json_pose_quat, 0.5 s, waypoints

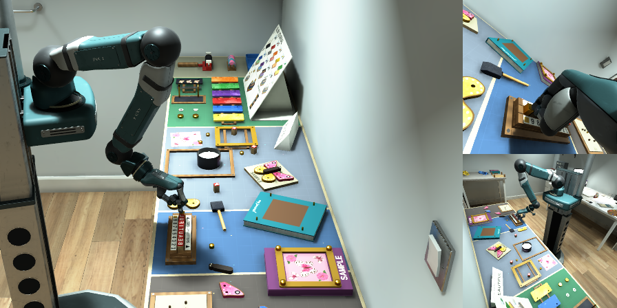R 346 -206 59, 25 -21 -95, 75 -57 32, 0, tips 21 44 81, 17 48 125, 6 44 75. Base. Camera 79 -1585 1017, 26 84 -48, 96 -29 1
{"arm": {"position": [0.346, -0.206, 0.059], "rotation": [0.149, 0.885, 0.436, 0.066], "gripper": 0.000, "thumb": [0.021, 0.044, 0.081], "index": [0.017, 0.048, 0.125], "middle": [0.006, 0.044, 0.075]}, "base": [0.000, 0.000, 0.000]}

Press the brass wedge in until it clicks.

{"arm": {"position": [0.345, -0.206, 0.049], "rotation": [0.149, 0.885, 0.437, 0.066]}}
